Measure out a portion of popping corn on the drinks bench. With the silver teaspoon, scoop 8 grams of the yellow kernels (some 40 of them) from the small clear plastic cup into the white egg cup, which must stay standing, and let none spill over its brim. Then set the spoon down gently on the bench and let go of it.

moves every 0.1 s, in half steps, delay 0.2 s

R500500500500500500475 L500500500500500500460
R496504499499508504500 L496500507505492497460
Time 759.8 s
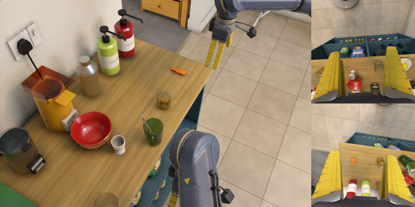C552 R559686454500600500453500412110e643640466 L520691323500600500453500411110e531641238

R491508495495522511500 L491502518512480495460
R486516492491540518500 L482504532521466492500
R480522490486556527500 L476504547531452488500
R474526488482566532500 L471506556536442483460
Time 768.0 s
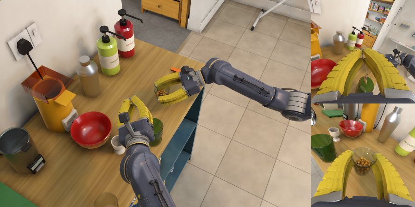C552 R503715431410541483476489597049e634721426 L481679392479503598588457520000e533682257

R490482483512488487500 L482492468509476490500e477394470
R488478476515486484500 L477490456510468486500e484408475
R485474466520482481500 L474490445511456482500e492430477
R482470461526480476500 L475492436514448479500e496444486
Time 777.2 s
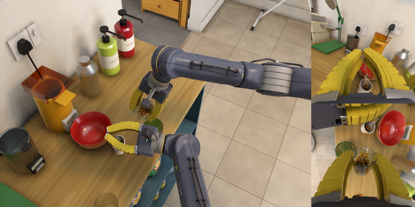C552 R490704403465594494417472549049e594671409 L463694374402497520520462590000e541697279

L499498498
L497494489511500497500
L496486478525500493500
L509476476532502491500e496502470
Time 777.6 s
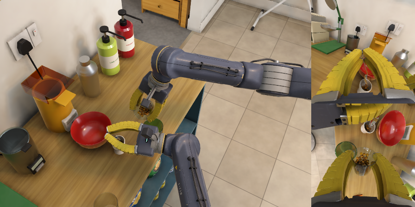C552 R490704403465594494417473549049e594671409 L463694374402497520520461590000e541697278

L526468481536506490500e497502468
L540464485541506487500e503510470
L546466486542508485500e505514474
L549470496539508488500e507516483
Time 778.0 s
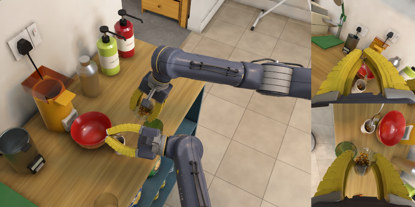C552 R490704403465594494417473549049e594671409 L466688369403500523518438576000e540698271

L546478505534506491500e509518496
L536498525e510516517
L526514541499502502500
L518522545491500504500
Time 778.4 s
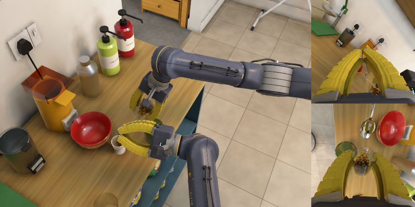C552 R490704403465594494417473549049e594671409 L477682369404502528515419556000e542701270

L515524540491500504500
L513520533498500501500
L511522526505500497500
L507528519512500493500e512514516
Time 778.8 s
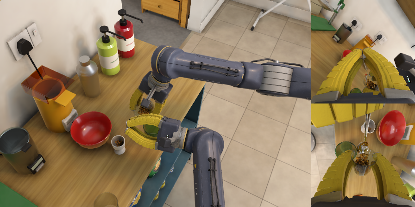C552 R490704403465594494417473549049e594671409 L480687378404501528517421560000e545704278

L503534511521500492500e514520508
L501536502530500490500e518526501
L499536496533500487500
L498534493533500487500
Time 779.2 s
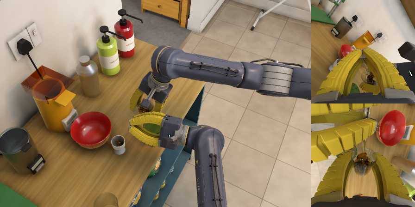C552 R490704403465594494417473549049e594671409 L482693382404502528513413548000e548709281

L497532495535500487500
L499530498535500487500
L500528500535500487500e517522499
L503526503535500487500e516518501
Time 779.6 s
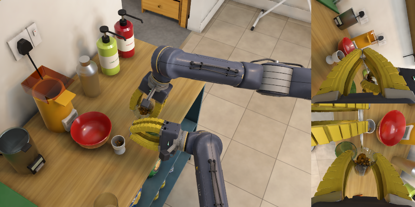C552 R490704403465594494417473549049e594671409 L481700381404504529503403523000e553715280

L503524503535500487500
L501518502531500488500
L499512498526500491500
L496504491516500494500
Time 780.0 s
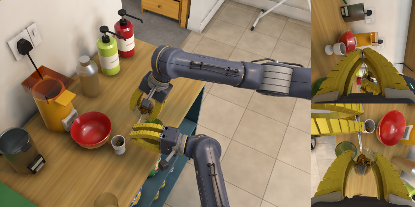C552 R490704403465594494417472549049e594671409 L482705381405506530493400497000e557720281

L494498484509500496500
L493494481
L493494481502500499500
L493494481502500499500
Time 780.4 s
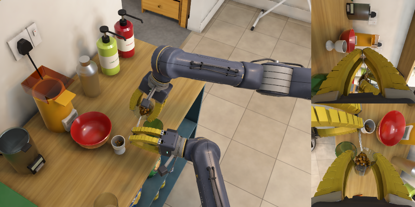C552 R490704403465594494417472549049e594671409 L481706379405506531489402486000e557721279

L494494484e492494483
L496496491502500501500
hold
hold
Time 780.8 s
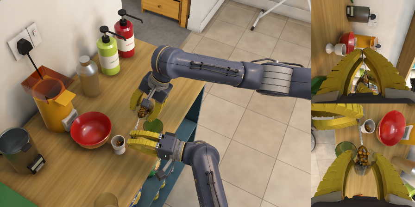C552 R490704403465594494417472549049e594671409 L480705375405506531489402485000e556721275

hold
hold
hold
hold
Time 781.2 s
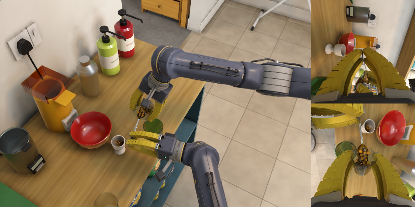C552 R490704403465594494417473549049e594671409 L479705375405506531489402485000e556721275

hold
hold
L500500500498500499500
L499492498488500505500
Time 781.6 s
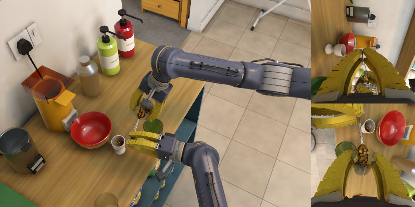C552 R490704403465594494417473549049e594671409 L479705375405506531489402485000e556721275

L497480495474500509500
L497470495463500512500e473470492
L501464498454500516500e469462493
L501460502451500519500e470460497
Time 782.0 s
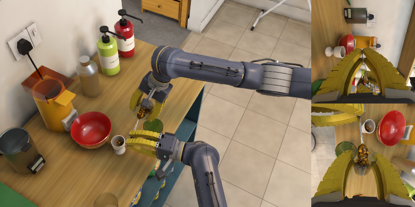C552 R490704403465594494417473549049e594671409 L479702374405505530494400498000e553717274

L502462507449500518500e472460502
L504466514451500517500e474462509
L507470519454500516500e479466515
L509478526461500514500e485472523
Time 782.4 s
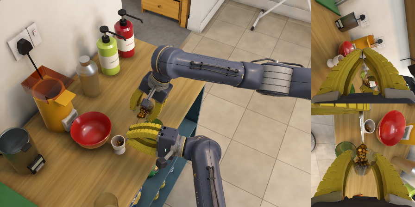C552 R490704403465594494417473549049e594671409 L480694375404503529507406535000e547708275

L510490530472500511500e493482525
L508512523496500501500
L505530510517500492500
L502538501530500490500
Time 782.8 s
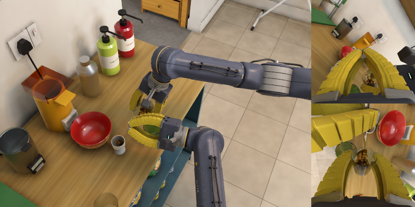C552 R490704403465594494417473549049e594671409 L481690381404501528515418555000e545705280

L499536496534500489500
L498534493535500487500e517526492
L498534493535500487500e515522492
L499530498535500487500
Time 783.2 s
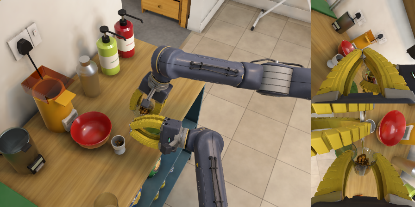C552 R490704403465594494417473549049e594671409 L482697381404503528508407535000e550712280

L500528500536502485500
L501526502536500485500
L503524503533500487500
L501516502530500490500e514516502
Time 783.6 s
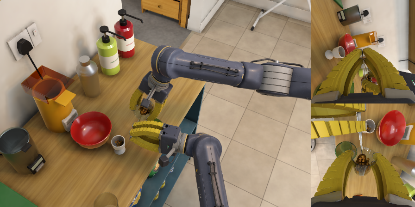C552 R490704403465594494417472549049e594671409 L481703381405505530497400509000e554717280

L499512498526500491500e507510496
L496504491516500494500
L494498484507500498500
L494494479504500499500
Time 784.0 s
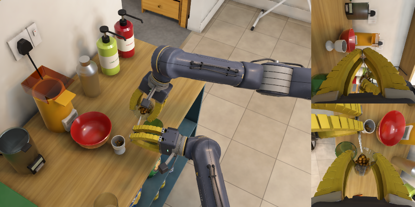C552 R490704403465594494417472549049e594671409 L482706381405506531490401489000e557720280

L493494481
L494494484502500499500
L494494486
L496498491
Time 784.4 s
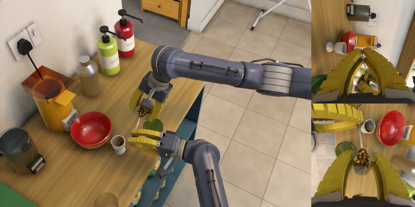C552 R490704403465594494417472549049e594671409 L480705377405506531489402486000e556720276

hold
hold
L500498500
hold
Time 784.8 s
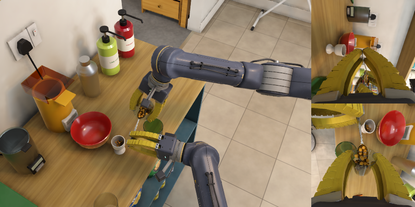C552 R490704403465594494417473549049e594671409 L480705375405507531488402485000e556720275

hold
hold
hold
hold
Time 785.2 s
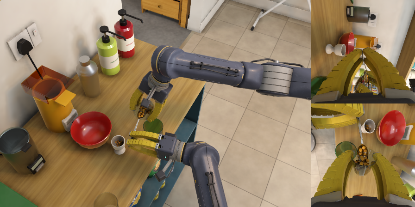C552 R490704403465594494417473549049e594671409 L480705375405507531488402485000e556720275

L495500488
L491500474
L485502460e491496460
L479508452e491494454
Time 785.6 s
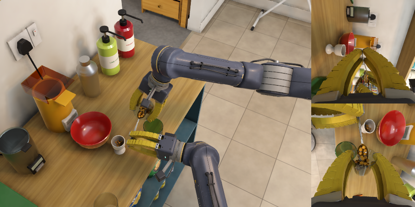C552 R490704403465594494417472549049e594671409 L479705374405507531488402485000e556720273

L474524459499498502500e497500466
L475538472498494501500
L475546484496492501500
L474548488496494501500
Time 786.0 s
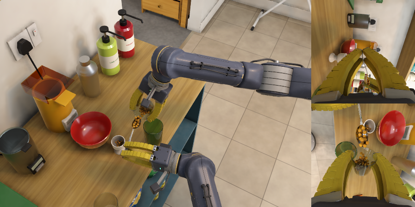C552 R490704403465594494417472549049e594671409 L474708365405506530489402486000e555720266

L476548491495494503500
L474548490493494502500
L465542490496494501500e499498510
L458530488496496501500
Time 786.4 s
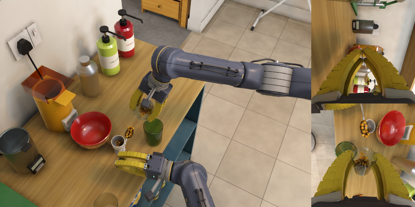C552 R490704403465594494417472549049e594671409 L469718362403506525491401489000e557723268

L460512488489498501500
L470494489482500505500
L483478493471500508500
L495468496462500510500e478474491
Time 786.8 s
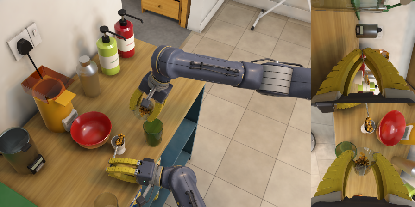C552 R490704403465594494417472549049e594671409 L460723360403506522493400495000e555720269

L499464502459500511500e475470493
L501466504457500510500
L502464509457500510500
L503464511459500511500
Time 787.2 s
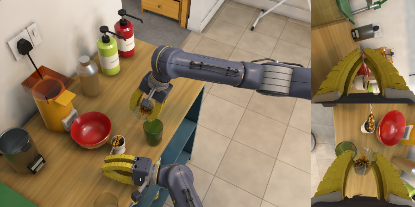C552 R490704403465594494417473549049e594671409 L459717360402504521501403523000e550714268

L504466514461500512500
L506468516461500512500e481470509
L505466520459500511500
L504468522459500511500
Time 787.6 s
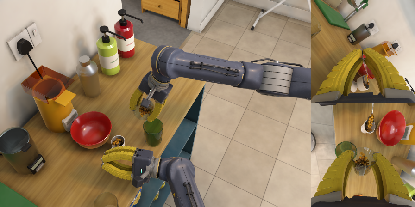C552 R490704403465594494417473549049e594671409 L460709362402502520509415552000e547709270

L507470527459500511500
L508470529457500510500
L509470534455500512500e484468525
L511472534457500510500e484466525
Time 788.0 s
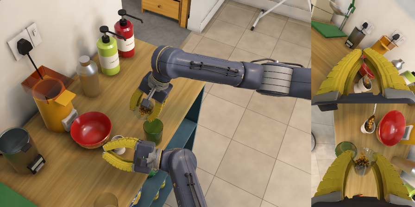C552 R490704403465594494417473549049e594671409 L461703367402499520516436576000e544704274

L509476528471500508500
L504478516484502504500
L502480507493502502500
L501482502
